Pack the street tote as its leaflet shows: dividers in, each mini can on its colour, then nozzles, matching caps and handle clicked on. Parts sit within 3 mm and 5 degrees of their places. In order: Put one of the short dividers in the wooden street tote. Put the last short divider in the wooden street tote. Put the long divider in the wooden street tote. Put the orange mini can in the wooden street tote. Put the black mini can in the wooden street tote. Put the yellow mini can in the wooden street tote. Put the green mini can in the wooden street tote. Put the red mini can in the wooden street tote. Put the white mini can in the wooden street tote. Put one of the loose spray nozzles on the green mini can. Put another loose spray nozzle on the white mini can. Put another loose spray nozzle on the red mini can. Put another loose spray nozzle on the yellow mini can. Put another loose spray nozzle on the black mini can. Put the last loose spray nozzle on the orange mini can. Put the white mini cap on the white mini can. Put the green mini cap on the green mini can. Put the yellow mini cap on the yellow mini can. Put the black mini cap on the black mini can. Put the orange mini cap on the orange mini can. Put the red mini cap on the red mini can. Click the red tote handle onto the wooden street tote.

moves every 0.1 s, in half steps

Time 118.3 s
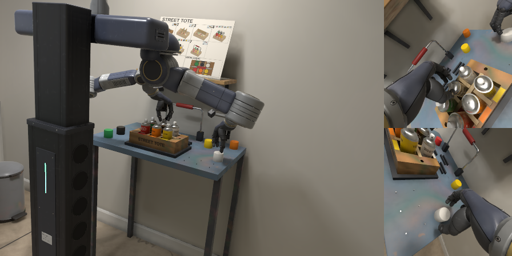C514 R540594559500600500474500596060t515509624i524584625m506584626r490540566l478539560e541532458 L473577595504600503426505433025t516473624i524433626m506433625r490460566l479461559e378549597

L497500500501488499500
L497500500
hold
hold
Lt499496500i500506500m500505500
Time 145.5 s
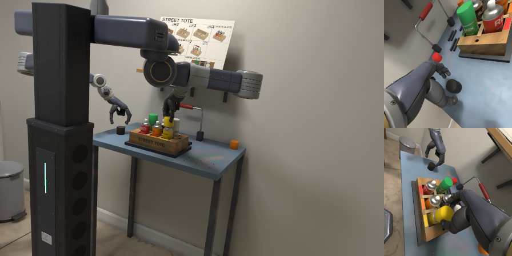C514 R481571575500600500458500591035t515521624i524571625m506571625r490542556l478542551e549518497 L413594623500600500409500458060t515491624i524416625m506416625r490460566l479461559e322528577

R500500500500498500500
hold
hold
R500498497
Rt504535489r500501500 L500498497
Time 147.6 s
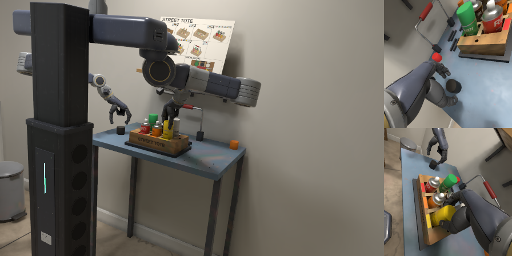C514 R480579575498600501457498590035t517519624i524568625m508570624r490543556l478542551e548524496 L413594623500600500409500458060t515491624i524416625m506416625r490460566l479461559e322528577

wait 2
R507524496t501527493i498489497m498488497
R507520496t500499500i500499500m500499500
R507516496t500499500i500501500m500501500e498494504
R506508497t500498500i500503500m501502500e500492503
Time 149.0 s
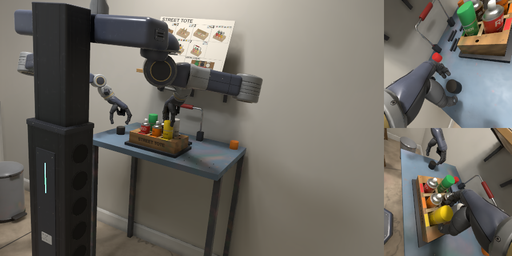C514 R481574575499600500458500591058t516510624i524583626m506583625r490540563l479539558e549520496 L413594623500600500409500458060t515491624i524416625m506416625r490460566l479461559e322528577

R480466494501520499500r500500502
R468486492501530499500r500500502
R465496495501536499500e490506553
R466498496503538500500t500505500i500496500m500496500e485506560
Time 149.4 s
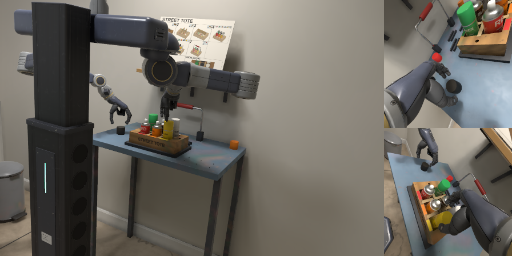C514 R475570574500600501477499597057t515511624i524583626m506583625r490540566l479539559e547519504 L413594623500600500409500458060t515491624i524416625m506416625r490460566l479461559e322527577

R467496500504538502500t500512500i500489500m500488500
R472494505503538500500t500512500i500488500m500488500
R473492509503538500500t500511500i500488500m500488500
R474492510503538500500t500502500m500495500
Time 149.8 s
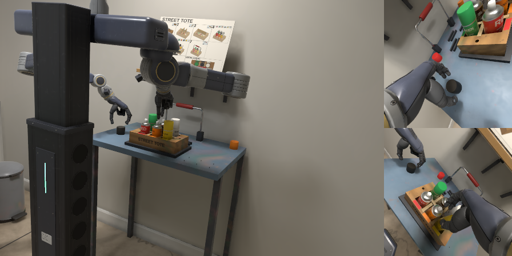C514 R470569575500600503503497600035t515522624i524572626m506572625r490540566l479539559e541521520 L413594623500600500409500458060t515491624i524416625m506416625r490460566l479461559e322527577

R474492510503538500500t500502500m500496500e452500578
R476496509501536499500t500499500m500499500e452498572
R483510505501526499500t500508498i499496498m500495498r500500499l500501499
R490524501501516499500t500503500i500500499m500499500r499500500l500501500
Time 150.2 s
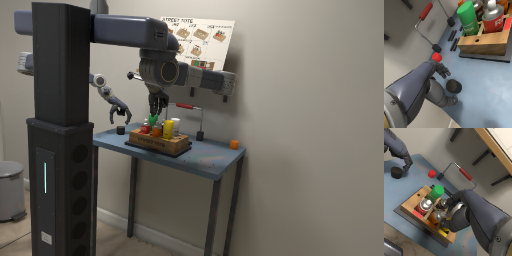C514 R464568578501600505531495595026t515525624i524565625m506566625r490540566l479539559e532522534 L413594623500600500409500458060t515491624i524416625m506416625r490460566l479461559e322528577

R497518500t500506499i500498499m500497499r500500499
Rt501512497i499495499m500494498r500500497l500500498
Rt500499501i500502501m500502501r500500501l500500501
Rm500504501r500500501
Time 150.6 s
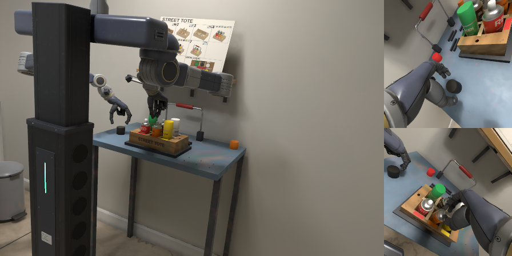C514 R463571578502600505534495594012t516535622i523562624m506562624r490540564l479539558e530523536 L413594623500600500409500458060t515491624i524416625m506416625r490460566l479461559e322528577

Rt499492502l500500501
hold
hold
R514512503
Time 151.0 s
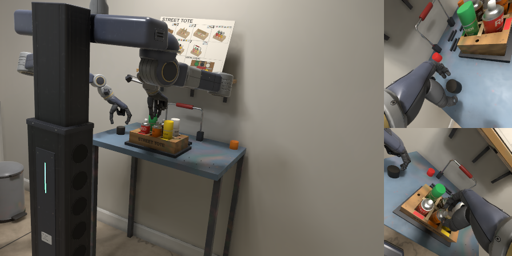C514 R463571578502600505534495594025t515527624i523567626m506567625r490540566l478539559e530523536 L413594623500600500409500458060t515491624i524416625m506416625r490460566l479461559e322528577

R527524508t500505500i500495500m500496500
R522528506i500494500
R513526502t500505500i500494500m500495500
R504516499t500504500i500494500m500495500
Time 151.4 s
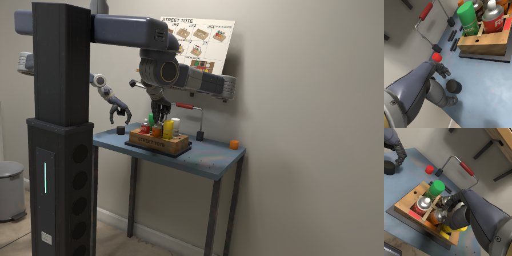C514 R467577580502600505534495594016t515531624i524561626m506563625r490540566l478539559e533526532 L413594623500600500409500458060t515491624i524416625m506416625r490460566l479461559e322528577

R501506499t500504500i500494500m500495500
Rt500504500i500494500m500495500
Rt500499500i500499499m500495500
Rm500495500
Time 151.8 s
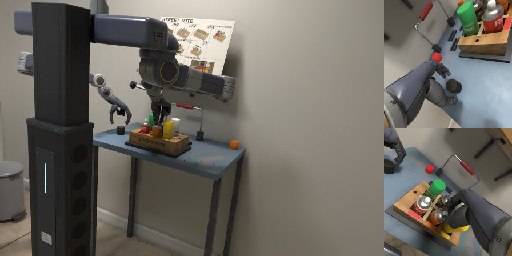C514 R468577580502600505534495594010t515533625i524558626m506557625r490540566l478539559e533526531 L413594623500600500409500458060t515491624i524416625m506416625r490460566l479461559e322528577

Rt501506498i499494498m500499499
Rt502517495i498490498m499496498r500500498l501500498
R500500497501498501500t502522493i498488497m499494496r500500497
R500502497501484501500t502520493l501500497e518490481
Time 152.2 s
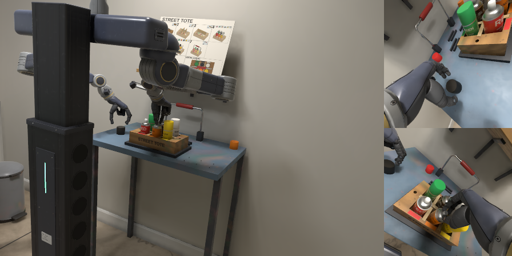C514 R468577580502600505533494594006t515535624i524557626m506556625r490540564l479539558e534526531 L413594623500600500409500458060t515491624i524416625m506416625r490460566l479461559e322528577

R502506496500468500500t502518494i497487495m500493496r500500497
R502510496500462500500t503520493i497486495m500492496r500500497l500500498
R502512493499462501500t503522492i496485494m500491496l500500498
R502512493497462500500t503524490i496484493m499490495r500500497l500500498e524484461
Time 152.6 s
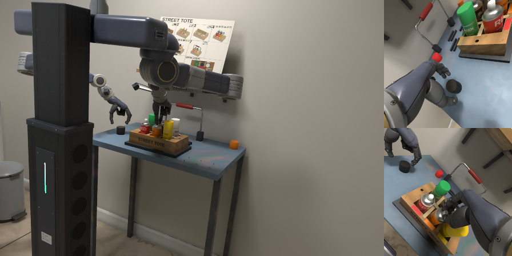C514 R468578580500600506508494599005t515536624i525557626m506556625r490540561l479540555e540523523 L413594623500600500409500458060t515491624i524416625m506416625r490460566l479461559e322528577

R502514496497460500500l500501498e521478464
R502516496499460501500r500501497l500501498e520480462
R503514494500462500500l500501498e518478467
R504514496499462499500e515470475
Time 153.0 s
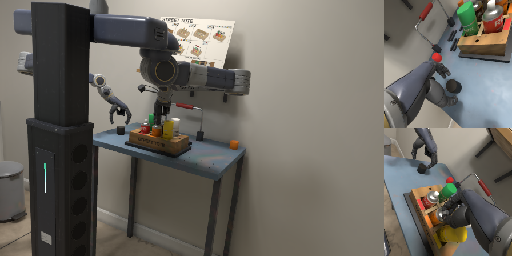C514 R468578580499600506479493598003t516537624i525556626m505555624r490541558l478541553e544517515 L413594623500600500409500458060t515491624i524416625m506416625r490460566l479461559e322528577

R504514496497464500500t501522491i495484493r500501499l500501498e509470480
R504514496497478500500e506480489
Re499500499
Rt498521491i496481492r499501499
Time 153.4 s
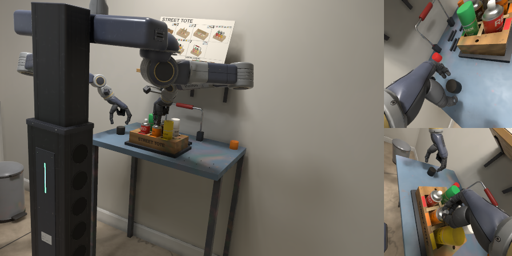C514 R468579580498600506463494592004t518538623i524558626m504555623r490542557l478542551e545512513 L413594623500600500409500458060t515491624i524416625m506416625r490460566l479461559e322528577

Rt500523490i497483493m501491496
hold
hold
R499514496t501528487i494481492m500488494r500501500 L505514509
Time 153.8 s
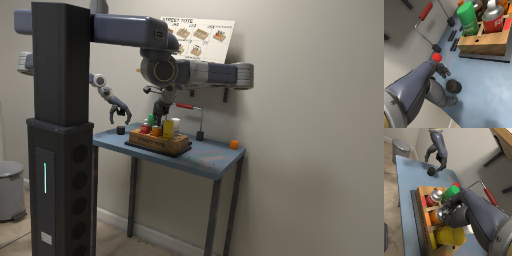C514 R468579580498600506463494593003t519538623i526557626m505555623r490542556l478542551e545512513 L413595624500600500409500458060t515491624i524416625m506416625r490460566l479461559e322527577

R497512497t500522490i495485494m500490495 L509530519t500495500i500505500m500504500
R497510497t500508498i499495499m500497499r500500499 L508536514t500494500m500505500
R500508497t500499500i502500500m501501500r500499500 L503534506i500505500m500505500
R500506497t500498500i501502500m500503500 L500520500t500496500i500505500m500505500
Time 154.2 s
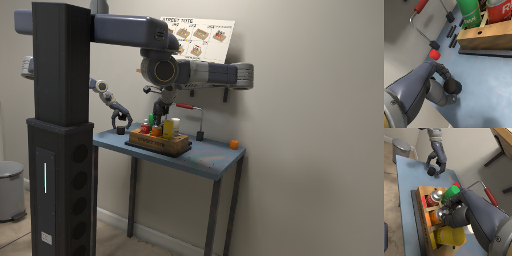C514 R468579580498600505463494593006t519536624i526559627m505555623r490542556l478542551e545512513 L414602626500600500409500458050t515486624i524421625m506421625r490460566l479461559e325532579

R499502499t500497499i500503499m500504500 Lt500496500i500505500m500505500
R497498500t500496500i500504499m500505501 Lt500496500i500505500m500505500
R497494500t498491501i500510499m501510502r500500503l501498502 Lt500496500i500505500m500505500
R499488499t497492501i499507500r500499504l501498505 Lt500496500i500505500m500505500
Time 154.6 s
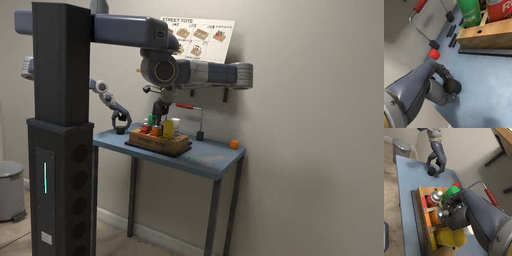C514 R467578581498600505463495593020t518530624i526566626m505564624r490542558l478540552e545512514 L414602626500600500409500458041t515483624i524427625m506426625r490460566l479461559e325533578

R500482497t497496501i498503500m501505501r500499507l500499504 Lt500501500i499500500m501500500
R503464497t498499500l500499506 Lt501487498i499505499m500505498r500500499l500499499
R508450500t499497500i499502500m500504500r500499505e502454490 L500496497t502474494i499511497m500510496r500500497l500500498
R535450511500504500500t499488500i500511500m500512500r500500502l501500504e504446475 L504474496t503465490i498516496m499515495l501500497
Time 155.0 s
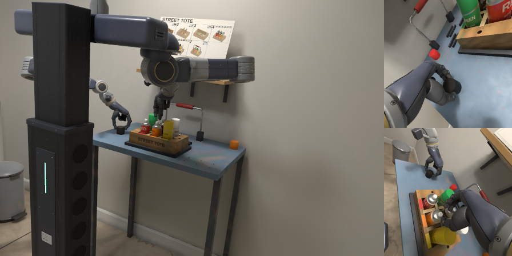C514 R469570581498600505463495593028t515526624i524569626m506569625r490540565l478539558e545506513 L414601626500600500409500458037t515480624i524428625m506427625r490460564l479461558e325533578

R563460520499508501500t500483500i500517500m500517500r500500502e510460458 L512450492t503468490i498516496m499515495r500500497l501500497
R585484527499510501500t500486500e513484452 L532436481t503468489i498518495m499517494r500500497
R595512529500512500500e513504458 L552428471i498519495r500500497l500500498
R598524531500512500500 L563426462t502470490r500500497l500500498
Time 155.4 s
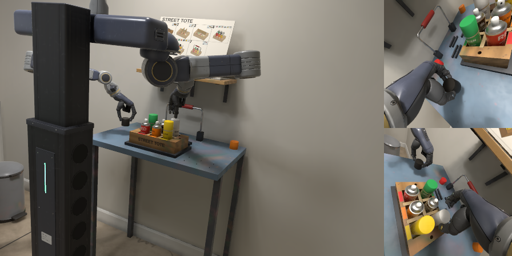C514 R485568587498600504470495595058t515510624i524584626m506584625r490541566l479539560e547501503 L421589623500600500409500458034t516477624i524429625m505428625r490460561l479461555e326526582

R598524531499512499500 L566424463r500500497l500500498e533458541
R597524530499512499500 L563424462e538458541
R597524530500512500500 L563426462t503469490r500499498l500499498e544456541
R595526529500514500500 L568432461
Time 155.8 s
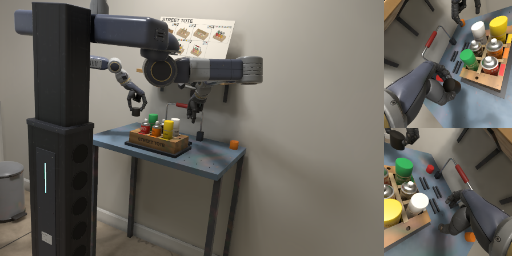C514 R510574595498600503480496598060t515510624i524584626m506584625r490541566l479539560e549506499 L437571614500600500409500458034t515478624i523429625m505429624r491460558l479460553e334516591

R597526527499514499500 L574438459
R597526527499514499500 L581452455m501516495r499499499l500499499e574468543
R595528529499514499500e500526514 L586470452e586472542
R595528529499514499500e497524520 L588486450e596486538
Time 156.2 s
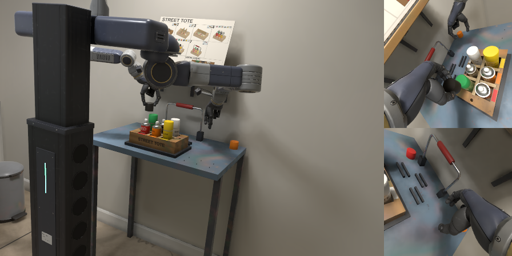C514 R532580602499600502491498600060t515510624i524584626m506584625r490541566l479539560e549513499 L456561604500600500409500458034t515478624i524429625m507429625r490459557l478459551e351509600

R594528527499516499500e495530521 L588498450t502469489i498517495r500499499l500499499e597496533
R593528526499516499500e494534525 L582516453e595506526
R593528526499516499500e489534532 L571530458e586514513
R593528526500514500500e487534542 L540540476
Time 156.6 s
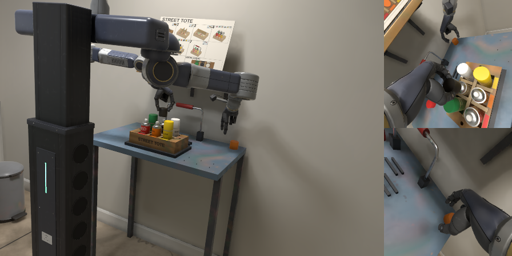C514 R553587608499600500502500600060t515510624i524584626m506584625r490541566l479539560e547519504 L473566595499600500409499458034t514478624i524429625m507429625r490458556l478458551e372509606

R586528524500514500500 L512544492
R556532516500510497500 L497526500
R527534508500506497500
R508522500 L496498498
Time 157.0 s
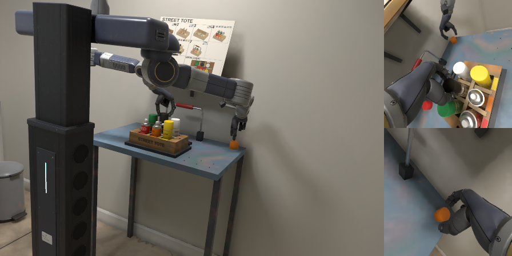C514 R564595611499600500509500600060t515510624i524584626m506584625r490541566l479539560e544526511 L473571595500600500409500458035t514479624i524429625m507428625r490458556l478458551e374513606

Lt504467489i498517496m499516494r500499500
R499498499
hold
hold
hold
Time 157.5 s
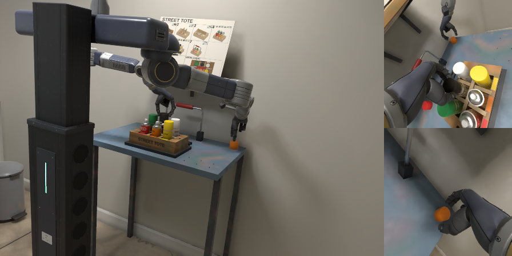C514 R564595611499600500509500600060t515510624i524584626m506584625r490541566l479539560e544527511 L473571595500600500409500458036t515479624i525429626m506428625r490457556l478458551e374513606

hold
hold
R496496498 L496500498
hold
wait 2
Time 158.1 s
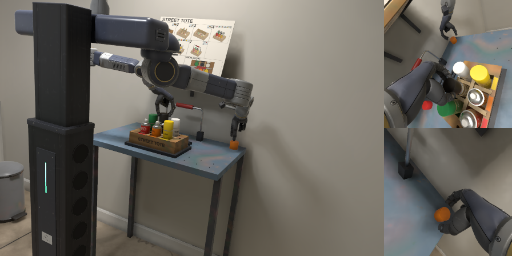C514 R564595611499600500509500600060t515510624i524584626m506584625r490541566l479539560e544527511 L473571595500600500409500458036t515480624i525429626m506428625r490457556l478458551e373513606

L497506500500500497500t506456481i496524492m499523491
L499514501t507453479i496525491m499524490
L497524500i496526491
L497532500
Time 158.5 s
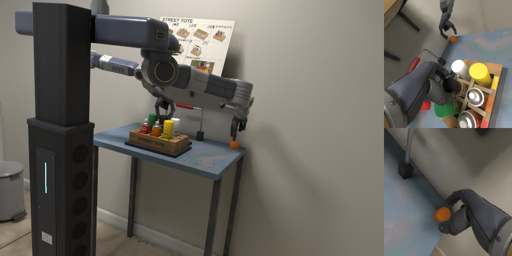C514 R564595611499600500509500600060t515510624i524584626m506584625r490541566l479539560e544527511 L473575595501600500409501458035t516479624i524429625m504429625r490457556l478458551e373516606

L499540499
L496550498500500500500e499526499
L493548498
L493542498
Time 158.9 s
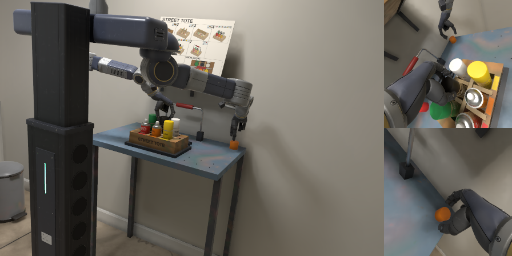C514 R564594611500600500509500600060t515510624i524584626m506584625r490541566l479539560e544527511 L474578595504600501409504458035t517479624i525430625m503430624r490457556l478458551e373518606

hold
hold
hold
R510514510 L492528500t502462487i497518495m502517495
R518530516t500506500i500497500m500496500 L492522500t500486498i499506499m501506499
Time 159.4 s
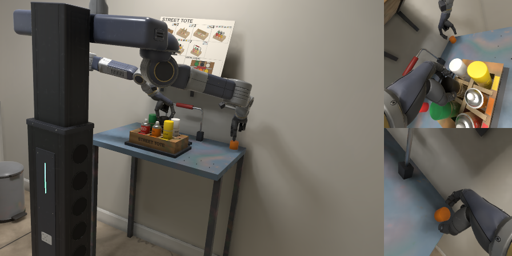C514 R565596611500600500509500600060t515510624i524584626m506584625r490541566l479539560e543528513 L474578595503600501409504458035t517480624i525430625m503430624r490457556l478458551e373518606

R512538513t500507500i500496500m500495500 L493516498t500501500i500499500m500499500
R504534504i500496500m500495500 L493510498t500502500i500498500m500498500
R499518499t500504500i500495500m500495500 L494502497t500503500i500497500m500497500
Rt500504500i500495500m500495500 L496492496t500503500i500497500m499497500
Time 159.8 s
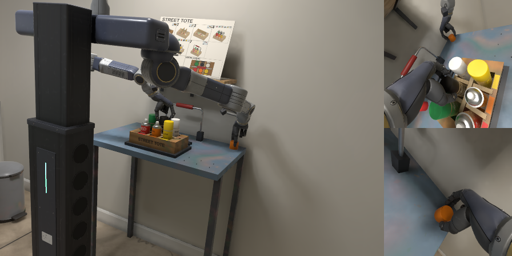C514 R567603614499600500509500600048t515516624i524580626m506578625r490541566l479539560e541533516 L474579596501600500409501458041t517483624i525426625m503427624r490457556l478458551e373519606

Ri500495500m500495500 L496486496t499510500i499489500m501488501r500502503l500502504
Rt500504500i500494500m500495500 L497486497t499507500i499491500m502489501r500503504l500501503
Rt500499500i500494500m501500500 L497484500t498504500i499494500m503492501r500502506l501502506
Ri500494500m500501500 L497478500m502499500l501500503
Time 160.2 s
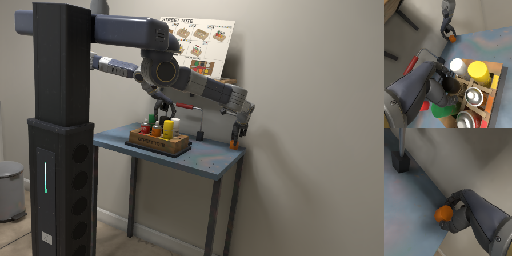C514 R567603613499600500509500600041t515518625i524574626m506574625r490541566l479539560e541532516 L473577595501600500409501458058t516490624i524417625m504416625r490459559l478460554e372517606

Rt501513498i499494499m500495499r500500499l500500499 L497464500t499499500l500500503e499474501
R496494498t502525494i499491497m499489497r500500497l500500497 L493450504500498500500t500501500i500499500m501500500r500500502l500500502e496466501
R493474496t501519496i499494498m500492498 L477452525500494500500t500501500r500500502
R485452492499498499500t501519496i499491498m500492498r500500497e513468488 L455466548500490500500r500500502
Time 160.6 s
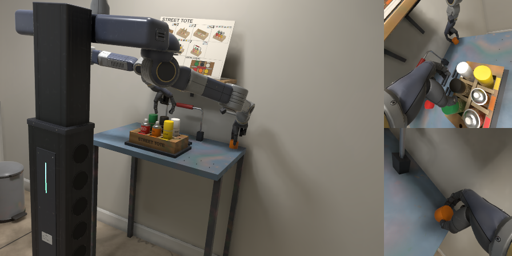C514 R566601613499600500509500600037t515521624i524573625m506573625r490540564l479540557e541531515 L471567598501600500410501456059t515490624i524416625m506416625r490460564l478460558e370511606

R460442483499496499500t501521495i499489498m500490497r500500497l501501498e522456471 L440496565500486500500r500500502l500500501
R432444471500494500500t502522494i499488497m500489496l501501498e526452451 L435522571500486500500
R419448461500492500500t502523494i498488497m500488496r500500497l501501498 L437536576500484500500
R415450459500492500500t503527492i498486497m499487496l500500498 L445538579500482500500e457518486
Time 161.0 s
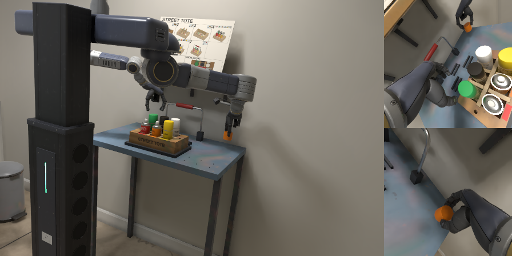C514 R554589608500600500504500600035t515522624i524572625m507572625r490541561l479540555e547520505 L458570613501600500416501446060t515491624i524416625m506416625r490460566l478460559e356513602

R414452460499492501500t503530490i498485496m499486495r500501497l500500498 L459544582500480500500l501501501
R415452462499492501500t503531490i498484496m499486495l500500498 L473548585501476501500
R415452462500492500500r500501498l500501498e504450477 L490552586501474501500
R415452462500492500500r500501498l500501498e501448480 L504554584501474501500e536528510
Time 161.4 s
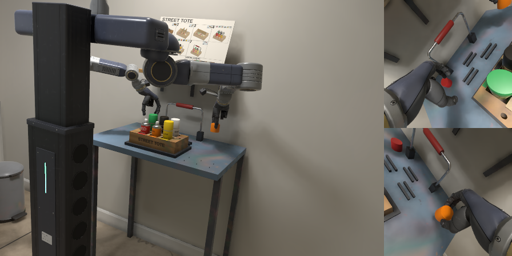C514 R535578599501600500499500600034t515523624i523572625m506572624r490541558l479541552e549509498 L452581633501600500426500432060t515491624i524416625m506416625r490460566l479461560e355519602

R415450462500492503500e498454483 L513552581500472500500e552526512
R415450462500492503500 L516548576501474501500e558526512
R412458462499490501500r499501499 L514544556501480501500e548526507
R408462466499488501500e499498499 L510534534501486499500e532518502
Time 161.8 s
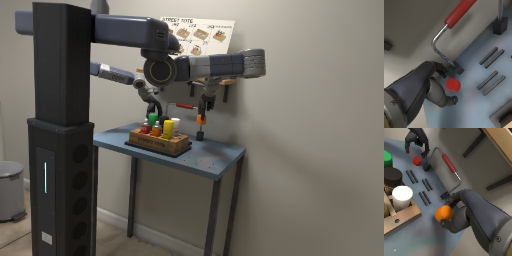C514 R516568591500600500492500600034t515523624i523572625m505572624r490542556l478542551e548499494 L455592649500600499440499420060t515491624i524416625m506416625r490460566l479461560e365524604

R405468469500486500500e501510507 L504516516e518512502
R402476471500484500500e498496518
R400484476500480500500e493490534 L500498497
R397492478499478501500e493494542
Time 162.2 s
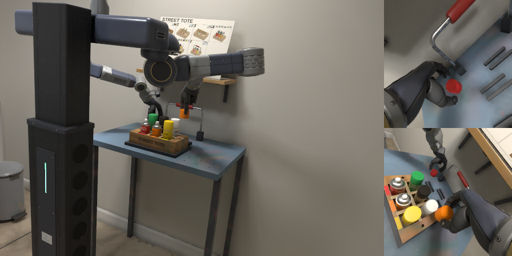C514 R498563586500600500482500598034t515523624i523572625m505572624r490543556l478542551e548498497 L455594651500600500442500418060t515491624i524416625m506416625r490460566l479461560e367526604

R396498482499476501500e490496553
R399504485500476500500
R406514484500476500500
R418526486500480500500
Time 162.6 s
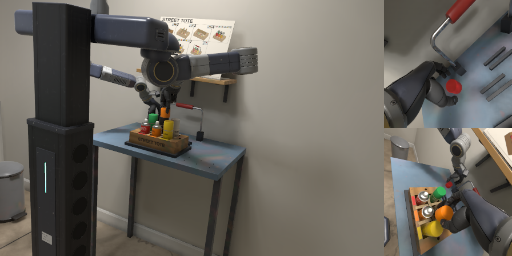C514 R473564582500600500462500593034t515523624i523572625m505572624r490543556l478542551e545499510 L455594651500600500442500418060t515491624i524416625m506416625r490460566l479461560e367526604

R451538491500488500500
R485542495e495522518
R500526497
hold
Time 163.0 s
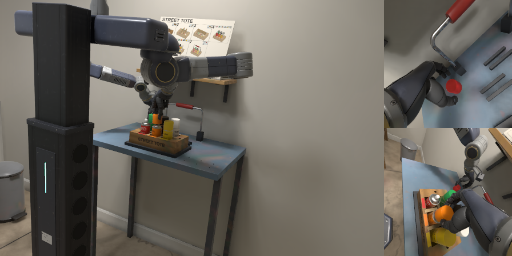C514 R467571581500600500457501590035t515522624i523572625m505572624r490543556l478542551e543503516 L455594651500600500442500418060t515491624i524416625m506416625r490460566l479461560e367526604

hold
hold
R499500499
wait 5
R500500497 L500498497
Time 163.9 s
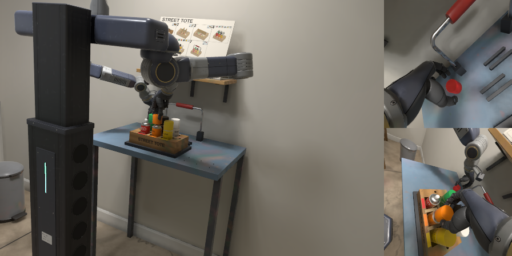C514 R467571581500600500457500591037t515521624i524573625m505573625r490543556l478542551e543503516 L455594651500600500442500418060t515491624i524416625m506416625r490460566l479461560e367526604

hold
R500500497
hold
Rt502532489m501485495
R499500499t503537486i498480494m501482494
R500506497500500503500t504545480i498476492m500478491
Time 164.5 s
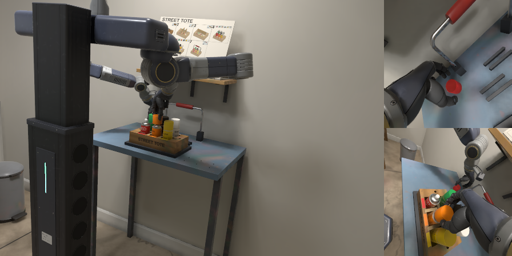C514 R467572581500600500457500590037t515521624i524572625m506573625r490543556l478542551e543503516 L455594651500600500442500418060t515491624i524416625m506416625r490460566l479461560e367526604

R500512497501500504500t505546479i497475492
R501522499m500477491
R500532497m500477491
R499540499
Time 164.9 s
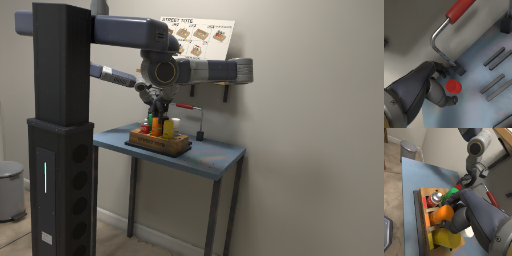C514 R467576581498600501457498590036t513521624i525572625m506573624r490543556l478542551e544508515 L455594651500600500442500418060t515491624i524416625m506416625r490460566l479461560e367526604

R500550497
R502550496
hold
hold
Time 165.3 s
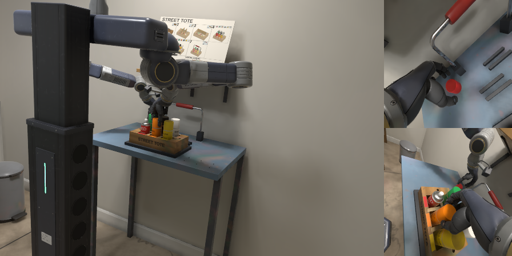C514 R467579581498600502457497590036t513520624i524571625m505571623r490543556l478542551e544511515 L455594651500600500442500418060t515491624i524416625m506416625r490460566l479461560e367526604

L501500501
hold
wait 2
R504524496t503526493i498488497m500489497 L498516513
R504518496t500501500i500499500m500499500e500498503 L496532523t500496500i500505500m500504500
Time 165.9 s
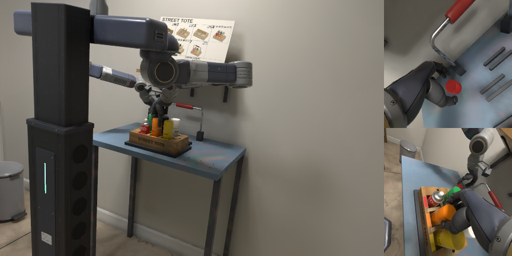C514 R467579581498600502457497590036t513520624i525571625m505571623r490543556l478542551e544511515 L455595652500600500442500418060t515491624i524416625m506416625r490460566l479461560e368527604

R503514497t500499500i500501500m500501500 L498538518500498503500t500495500m500505500
R502510496t500498500i500503500m500502500 L498532507t500495500i500505500m500505500
R500498494t500497500i500503500m500503500 L499518499500500500500t500496500i500505500m500505500
R500490494t501492500i499508500m500509501r500499502l500499501 Lt500496500i500505500m500505500
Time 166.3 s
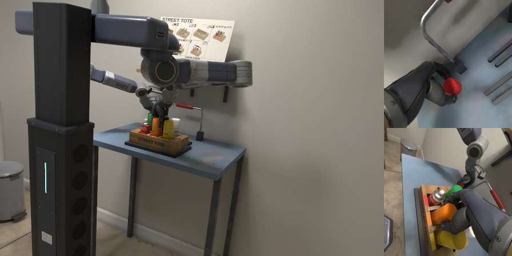C514 R467580581498600500458499591042t513517624i525574625m505574623r490543556l478542551e544510516 L455603655499600499443499418049t515486624i524422625m506422625r490460566l479461560e370530603

R497488497t501491500i499511500m501512501r501497503l501497503 Lt500496500i500505500m500505500
R497490497t501495500i499508500m501507501r500498506l501498505 Lt500496500i500505500m500505500
R499486499t501499500i500502500m501502501r500499504l501499503 Lt500496500i500505500m500505500
R500478500m501499501r500500503l500500502 Lt500501500i499500500m500502500
